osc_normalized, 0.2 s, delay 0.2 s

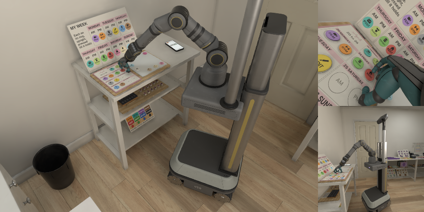R 597 29 22, 1 0 -100, 92 -39 0, 25, tips 13 13 91, 13 65 92, 5 36 58. Base. Camera -86 1085 877, 29 -67 -68, -92 -39 -1

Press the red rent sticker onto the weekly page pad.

[0.002, -0.001, -0.005, 0.000, 0.000, 0.000, 0.37, 0.000, 0.000, 0.000, 0.000, 0.000, 0.000, 0.000, 0.000, 0.000, 0.000, 0.000, 0.000]
